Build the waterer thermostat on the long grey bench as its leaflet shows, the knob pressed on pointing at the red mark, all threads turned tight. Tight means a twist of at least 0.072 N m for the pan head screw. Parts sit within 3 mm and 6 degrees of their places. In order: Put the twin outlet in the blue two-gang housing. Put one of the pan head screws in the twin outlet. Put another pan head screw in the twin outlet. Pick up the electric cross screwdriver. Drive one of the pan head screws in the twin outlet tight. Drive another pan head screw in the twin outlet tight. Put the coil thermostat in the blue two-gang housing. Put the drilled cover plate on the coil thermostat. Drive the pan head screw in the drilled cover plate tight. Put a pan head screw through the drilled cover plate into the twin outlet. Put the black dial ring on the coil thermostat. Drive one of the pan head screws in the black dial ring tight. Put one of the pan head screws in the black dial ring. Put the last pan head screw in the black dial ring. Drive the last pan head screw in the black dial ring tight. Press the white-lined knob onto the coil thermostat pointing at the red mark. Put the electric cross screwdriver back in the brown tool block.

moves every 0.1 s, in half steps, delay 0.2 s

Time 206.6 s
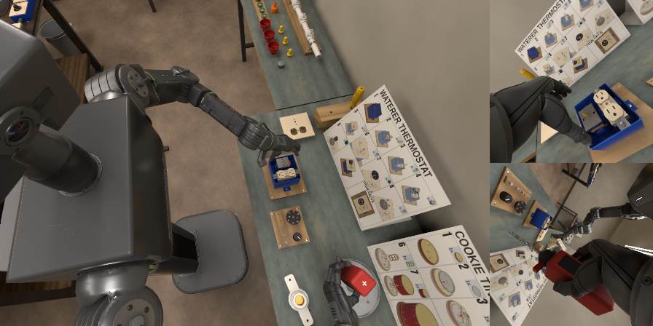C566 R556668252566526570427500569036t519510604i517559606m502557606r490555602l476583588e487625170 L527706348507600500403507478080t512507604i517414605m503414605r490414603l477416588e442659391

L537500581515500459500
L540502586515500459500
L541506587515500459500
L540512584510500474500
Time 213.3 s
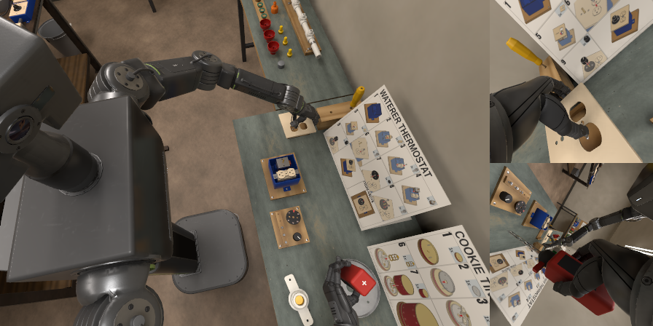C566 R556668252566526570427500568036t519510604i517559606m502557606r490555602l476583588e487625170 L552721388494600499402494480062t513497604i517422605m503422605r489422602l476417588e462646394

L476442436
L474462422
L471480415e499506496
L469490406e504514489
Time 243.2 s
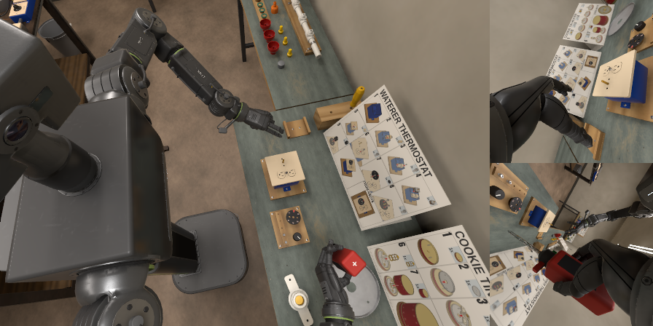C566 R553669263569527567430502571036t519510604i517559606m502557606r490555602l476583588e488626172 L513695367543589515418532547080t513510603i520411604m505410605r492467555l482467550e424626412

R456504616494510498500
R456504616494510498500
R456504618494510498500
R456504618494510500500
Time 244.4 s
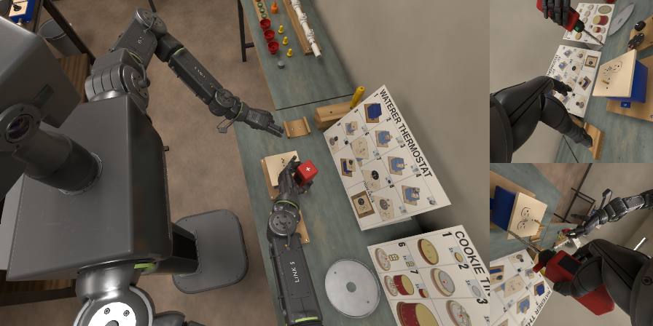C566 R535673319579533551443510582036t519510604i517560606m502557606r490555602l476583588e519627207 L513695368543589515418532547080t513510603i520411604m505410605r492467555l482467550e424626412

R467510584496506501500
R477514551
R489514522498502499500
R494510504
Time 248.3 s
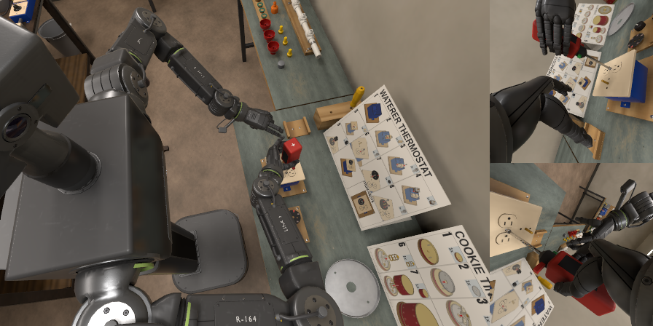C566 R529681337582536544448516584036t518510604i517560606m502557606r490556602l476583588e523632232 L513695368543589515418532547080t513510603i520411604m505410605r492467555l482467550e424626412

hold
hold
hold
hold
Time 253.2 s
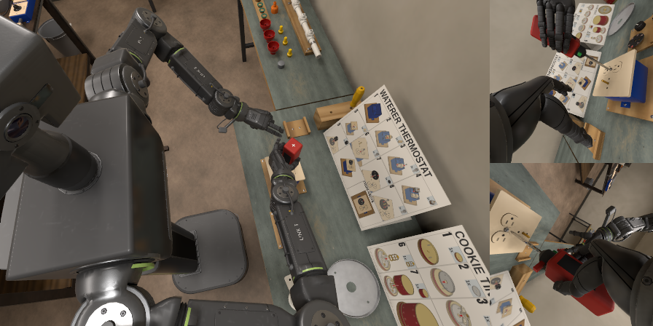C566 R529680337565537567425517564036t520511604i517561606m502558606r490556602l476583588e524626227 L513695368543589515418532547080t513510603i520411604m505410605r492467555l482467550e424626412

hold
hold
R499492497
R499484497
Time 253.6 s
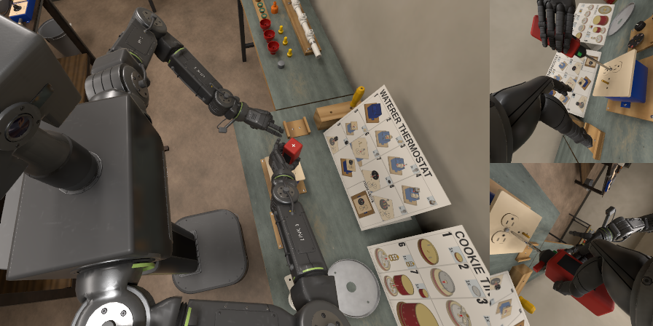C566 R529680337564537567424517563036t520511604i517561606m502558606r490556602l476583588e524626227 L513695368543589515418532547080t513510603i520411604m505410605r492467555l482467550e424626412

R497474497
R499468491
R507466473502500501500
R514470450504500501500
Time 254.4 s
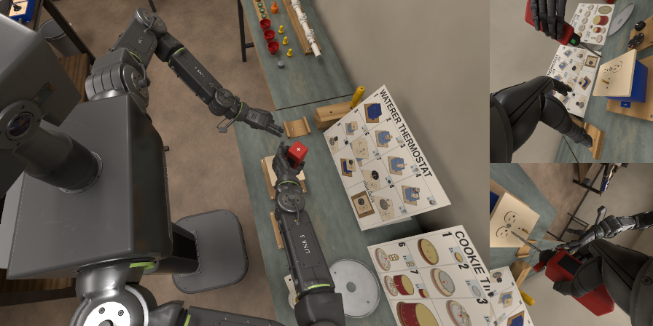C566 R531673329564536568424515564036t520511604i517561606m502558606r490556602l476583588e524622219 L513695368543589515418532547080t513510603i520411604m505410605r492467555l482467550e424626412

R541490366510502501500
R541490366510502501500
R541490364508502501500
R541490364508502502500
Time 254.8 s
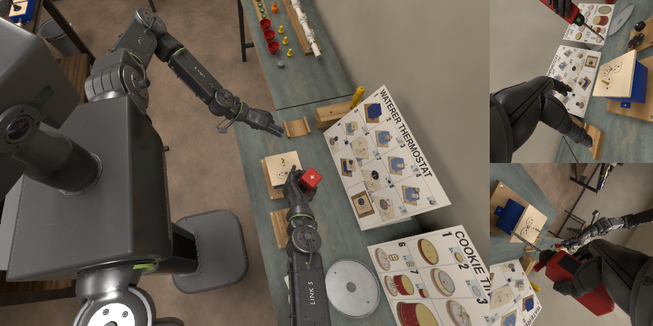C566 R538672308565533569425511565036t520511604i517561606m502558606r490556602l476583588e516624199 L513695368543589515418532547080t513510603i520411604m505410605r492467555l482467550e424626412

R541492364508504502500
R541492364510504501500
R543492367510504501500
R542490369510502501500
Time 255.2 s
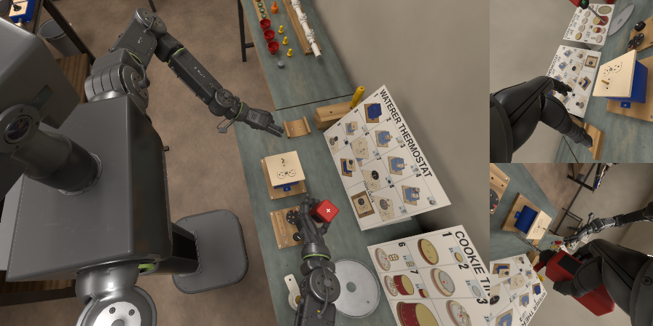C566 R545670287565531569426507567036t520511604i517561606m502558606r490556602l476583588e503625183 L513695368543589515418532547080t513510603i520411604m505410605r492467555l482467550e424626412

R541490372508502501500
R536490381508502501500
R530492398
R524492417506502502500
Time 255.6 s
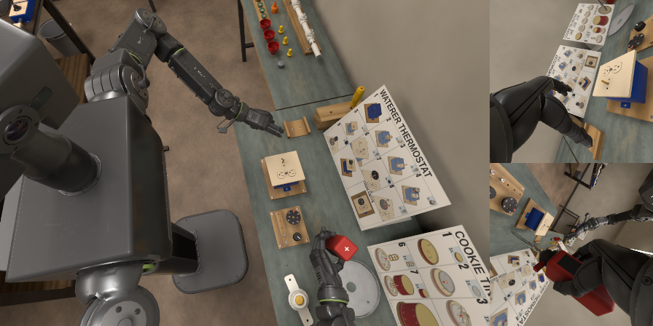C566 R551669267566528570426503568036t520511604i517561606m502558606r490556602l476583588e493623174 L513695368543589515418532547080t513510603i520411604m505410605r492467555l482467550e424626412

R520494439
R511496459504502501500
R505496478
R501496490
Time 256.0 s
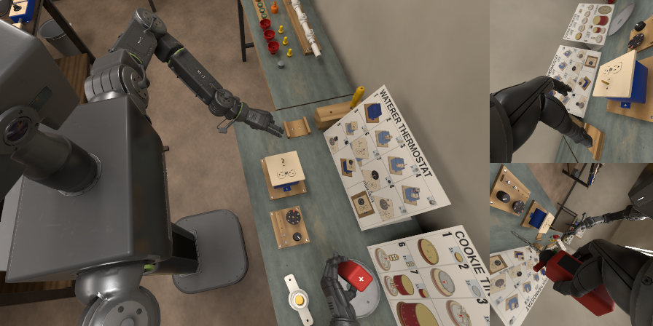C566 R555668254566526571427500568036t520511604i517561606m502558606r490556602l476583588e489621171 L513695367543589515418532547080t513510603i520411604m505410605r492467555l482467550e424626412

hold
hold
hold
hold
hold
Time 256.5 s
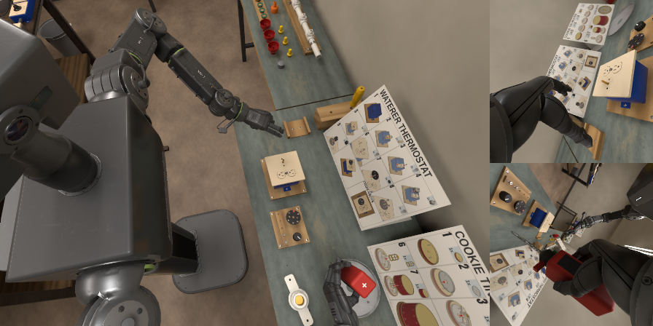C566 R556668252566526570427500569036t520511604i517561606m502558606r490556602l476583588e489621170 L513695367543589515418532547080t513510603i520411604m505410605r492467555l482467550e424626412

R497498501
R497498503
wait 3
L502500486496500499500t500498501i500503501m500503500
L507502471494498498500t500492501i500508501m500508500e514522494
L517504440489496496500t500497501i500503501m500501500e523546486
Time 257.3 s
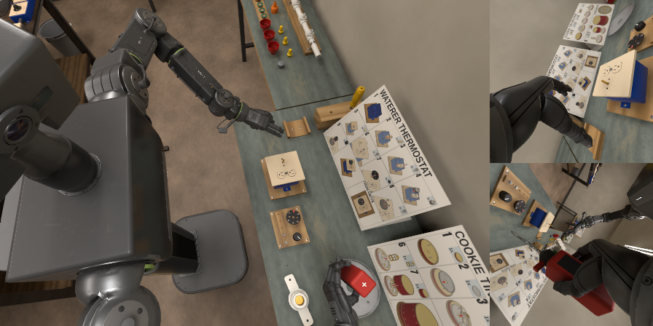C566 R556668252566526570427500569036t520511604i517561606m502558606r490556602l476583588e489621170 L513695368543589515418532547080t513510603i520411604m505410605r492467555l482467550e424626412

L524506413482496496500t500492502i500502501m500503500r500499499l500500499e533568475
L531506390478494495500t500498501i500503500m500503500r500499500l501500500e539586464
L535506379475494494500t500497500i500503500l501500500e544596453
L536510373475492494500t500499499i500501499m500504500r500500501l500500501
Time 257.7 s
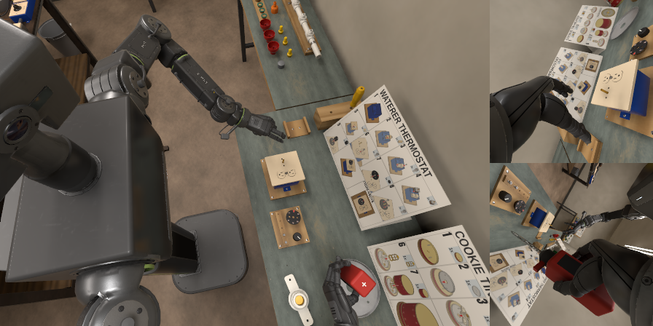C566 R556668252566526570427500569036t520511604i517561606m502558606r490556602l476583588e489621170 L516696360544589511417535544078t513505605i520415606m505414606r492466555l482467550e427631410

L536514373474492496500i500497498m500503500
L537524377480490508500t500499499i500496498
L536536381488488524500i500496498
L537546384493486534500t500497501i500494499m500501500l500500499
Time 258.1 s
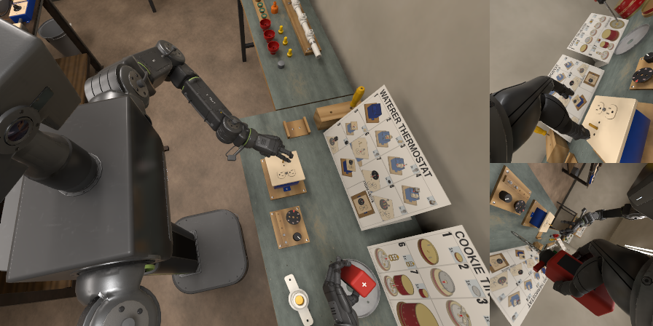C566 R556668252566526570427500569036t520511604i517561606m502558606r490556602l476583588e489621170 L522698340546589501417543535068t513501605i520421607m505420605r492466556l482467550e434647402

L537552386497484541500t500492501i500497499m500504500r500500498l500500498e603564401
L537556386499484544500t499500500i500497498m501500500r499500500l501500500e604552393
L534556387499486544500t500502499i500500499e601542388
L531552397499486542500i500502499m500498500r500500501l500500501
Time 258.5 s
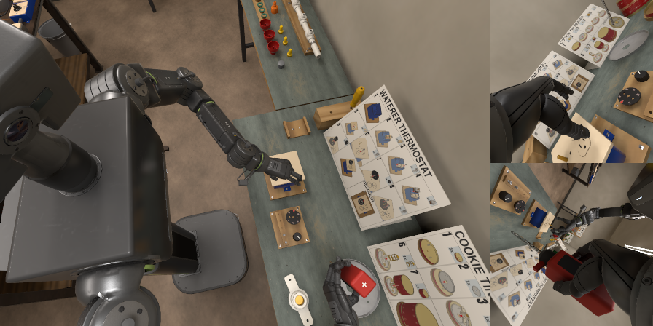C566 R556668252566526570427500569036t520511604i517561606m502558606r490556602l476583588e489621170 L528705321532595499409531526066t513499605i520418606m505422605r492466555l482467550e447661388

L527546408499488537500i500503500
L520534431499490529500
L513522452498494520500
L506512475499496510500
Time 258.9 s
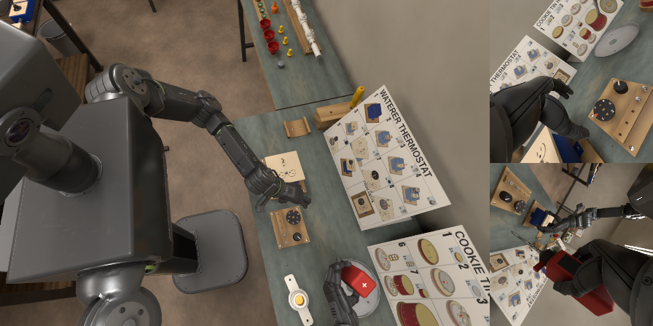C566 R556668252566526570427500569036t520511604i517561606m502558606r490556602l476583588e489621170 L533714304509600500402509518067t513500604i519420605m505421605r492466556l482467550e461667370

hold
L499500497
hold
hold
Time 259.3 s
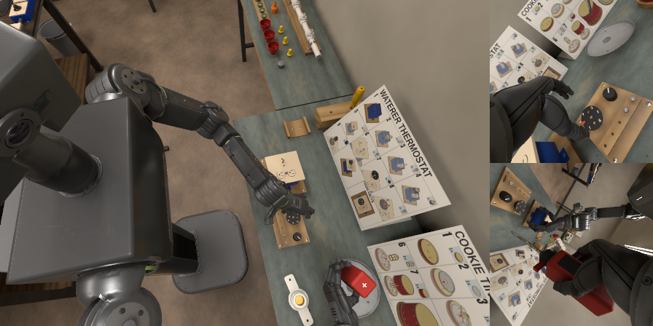C566 R556668252566526570427500569036t520511604i517561606m502558606r490556602l476583588e489621170 L534718298500600500401500515067t513501604i519421606m505421605r492466556l482467550e465668363

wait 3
L497500503
hold
hold
L499512504
L498526506
L496546505
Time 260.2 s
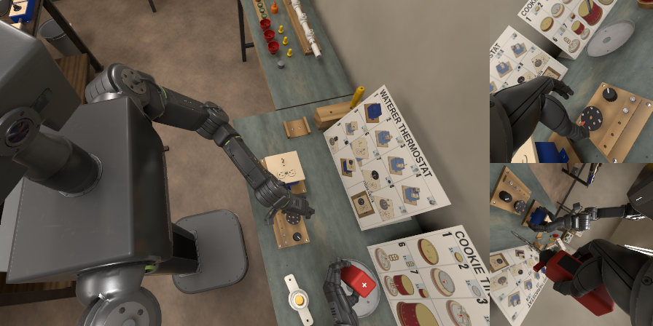C566 R556668252566526570427500569036t520511604i517561606m502558606r490556602l476583588e489621170 L535718298500600500401500515067t513501604i519421606m505421605r492466556l482467550e465668362

L496560505499500502500
L496562505
L497554503
L497542503
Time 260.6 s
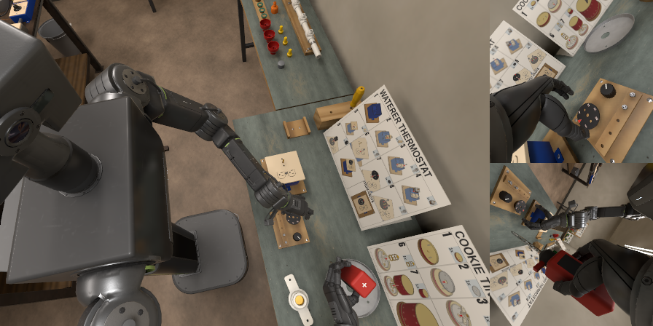C566 R556668252566526570427500569036t520511604i517561606m502558606r490556602l476583588e489621170 L535723298500600500401500515067t513501604i519421606m505421605r492466556l482467550e464669361

L495532503
L497524503
L497516501
hold
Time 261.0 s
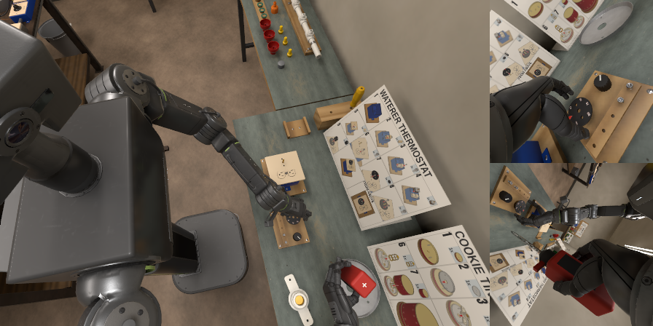C566 R556668252566526570427500569036t520511604i517561606m502558606r490556602l476583588e489621170 L535732299499600500401499515067t513501604i519421606m505421605r492466556l482467550e463670359

hold
hold
hold
hold
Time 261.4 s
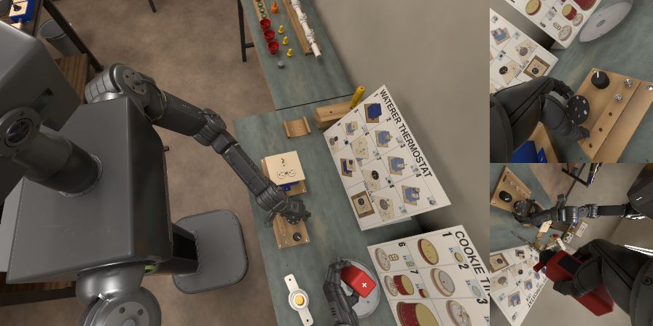C566 R556668252566526570427500569036t520511604i517561606m502558606r490556602l476583588e489621170 L535734299499600500401499515067t513501604i519421606m505421605r492466556l482467550e463671358

Lt500493501i500505500m500505500
Li500509500
Lt500494500i500504500
Li500504500m500505500
Lt500498500i500503500m500505500
Lt500499500i500501500m500501500
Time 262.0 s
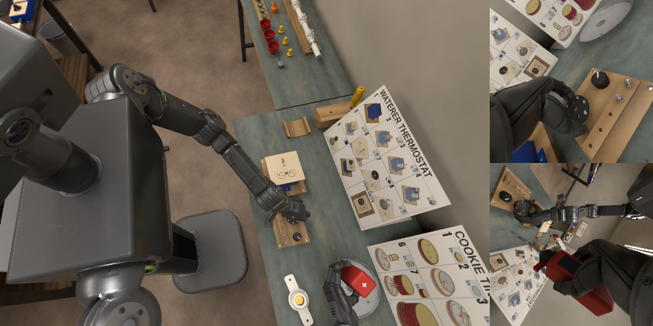C566 R556668252566526570427500569036t520511604i517561606m502558606r490556602l476583588e489621170 L535734299499600500401499515055t513495605i519428606m505425605r492466556l482467550e463671358

Lt500493500i500503500m500503500r500500499l500500499
Lt500488499i500505500m500504499r500500497l501500498
Lt500488499i500506500m500505499
Lt501488499i500508499m500506499l501500498
Lm500506499r500500498l501500498
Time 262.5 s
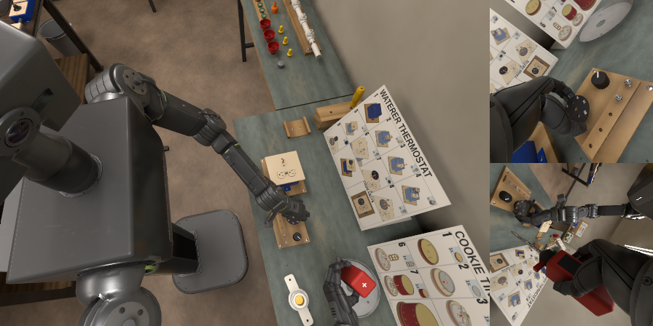C566 R556668252566526570427500569036t520511604i517561606m502558606r490556602l476583588e489621170 L535734299499600500401499515050t513492605i520429606m505429606r492466555l482467550e463671358

Lt501490499r500500498
Lt501492500i499505500m500504500r500500498l500500498
Lt501494500i499504500m500502500r500500498l500500498
Lt501495500i499503500r500500498l501501501
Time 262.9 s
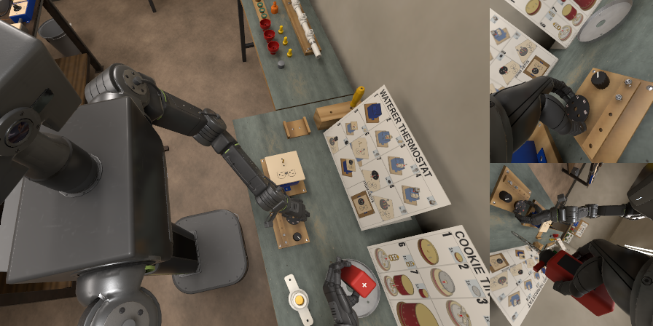C566 R556668252566526570427500569036t520511604i517561606m502558606r490556602l476583588e489621170 L535734299499600500401499515048t513491605i520430605m505430605r492466552l483467547e463671358

Ll501500502
Lt500494500l501500502
Ll501500502
Ll501501501
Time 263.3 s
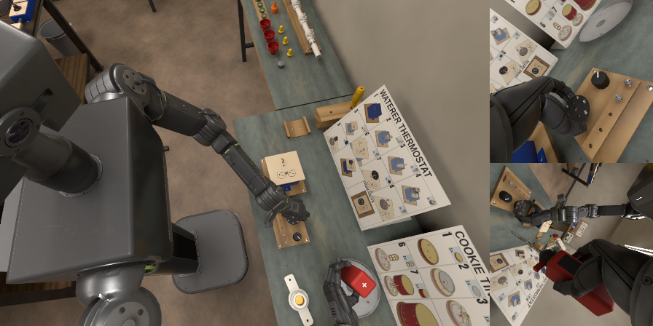C566 R556668252566526570427500569036t520511604i517561606m502558606r490556602l476583588e489621170 L535734299499600500401499515049t513492605i520430605m505430605r492466550l483468547e463671358

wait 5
L497490501e506494506
L497482501
L497470503
L496462505500502500500
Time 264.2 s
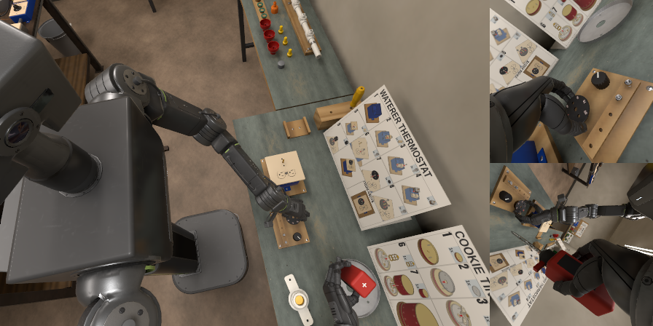C566 R556668252566526570427500569036t520511604i517561606m502558606r490556602l476583588e489621170 L535733299499600500401499515049t513492605i520430605m505430605r492466550l484468548e463671358

L496456513500512500500
L493452523500522500500
L493452534498536499500
L490452543498544499500
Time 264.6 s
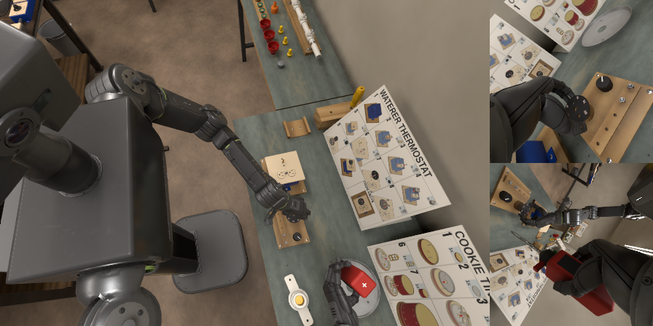C566 R556668252566526570427500569036t520511604i517561606m502558606r490556602l476583588e489621170 L534728300499600500402499518049t513492605i520430605m505430605r492466550l484468548e464669361

L491454548500548500500
L489454549500550500500
L490454549500552500500e522434576
L490454549500552500500e522428574
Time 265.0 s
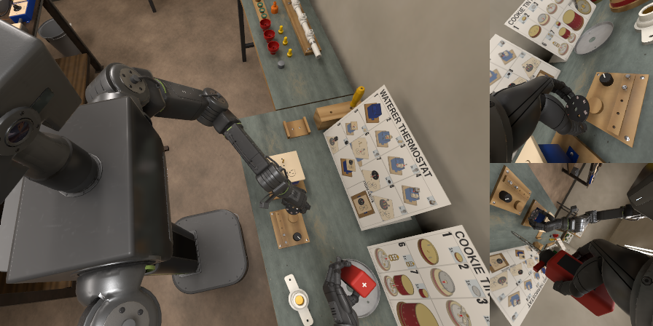C566 R556668252566526570427500569036t520511604i517561606m502558606r490556602l476583588e489621170 L533720306500600500408500540049t513492605i520430605m505430605r492466550l484468548e465664372

L490454549498552499500
L490456551499552502500
L490456551499550502500
L489458553499550502500
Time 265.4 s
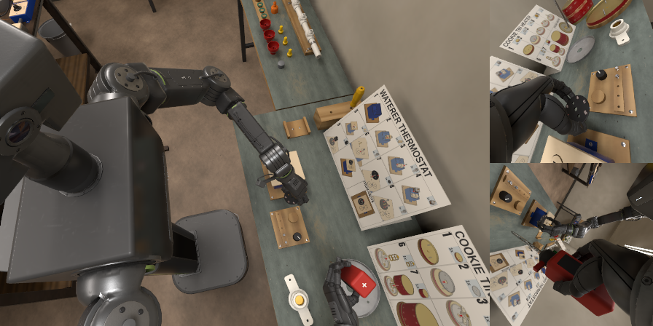C566 R556668252566526570427500569036t520511604i517561606m502558606r490556602l476583588e489621170 L532713313501600501423500564049t513492605i520430605m505430605r492466550l484468548e468653384

L489462560498550499500
L486468569498550499500
L485478587500548500500
L482488603499548502500
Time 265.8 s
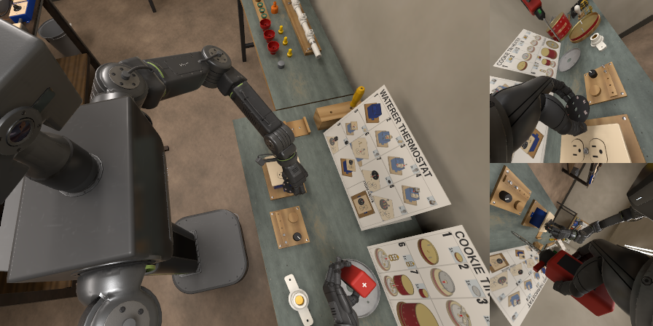C566 R556668252566526570427500569036t520511604i517561606m502558606r490556602l476583588e489621170 L531707322501600501444500583049t513492605i520430605m505430605r492466550l484468548e470642392

L480498615499546502500
L480502613497544501500
L483510587498532499500
L489516553498520499500
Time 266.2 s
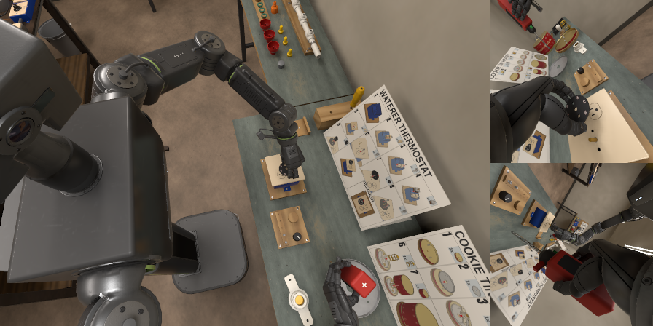C566 R556668252566526570427500569036t520511604i517561606m502558606r490556602l476583588e489621170 L528706338500600501467499595049t513492605i520430605m505430605r492466550l484468548e466636399

L494516525
L497512510
L497506503
L497504501502500501500
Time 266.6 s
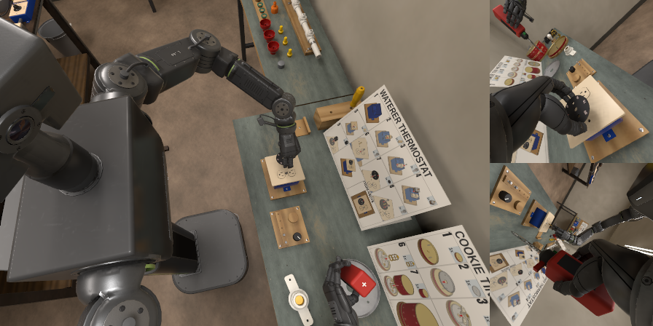C566 R556668252566526570427500569036t520511604i517561606m502558606r490556602l476583588e489621170 L527708346501600500478501598049t513492605i520430605m505430605r492466550l484468548e463636401

hold
hold
hold
L496502501503502499500
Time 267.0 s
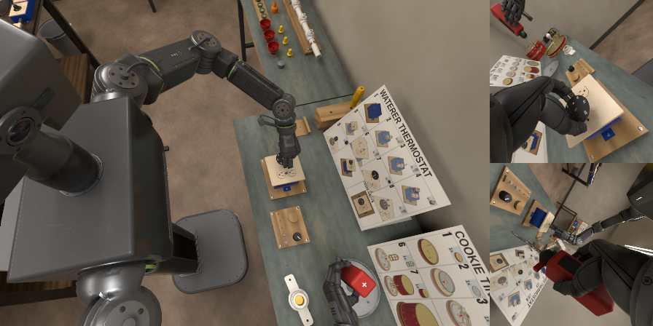C566 R556668252566526570427500569036t520511604i517561606m502558606r490556602l476583588e489621170 L527709347500600500479500598049t513492605i520430605m505430605r492466550l484468548e463636400

L496506501505502497500
L496506501506502496500
L496506501
hold
hold
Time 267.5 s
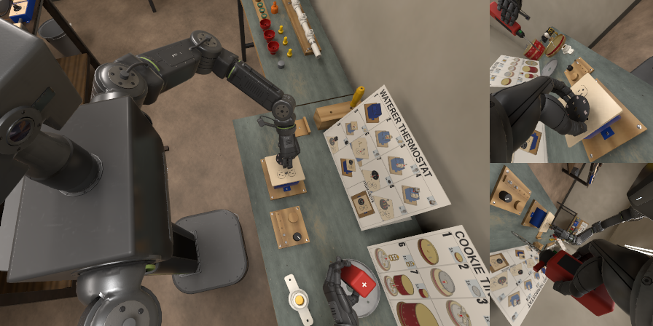C566 R556668252566526570427500569036t520511604i517561606m502558606r490556602l476583588e489621170 L527710347501600502480498598049t513492605i520430605m505430605r492466550l484468548e463636400

L497500501
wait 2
L498502499502502501500
L500506500
L500508500
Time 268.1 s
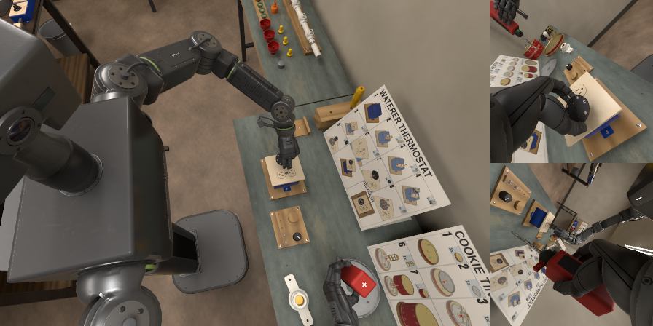C566 R556668252566526570427500569036t520511604i517561606m502558606r490556602l476583588e489621170 L527710347502600503480497598049t513492605i520430605m505430605r492466550l484468548e463636400

L499510502
L497510501501500498500
L497510501
hold
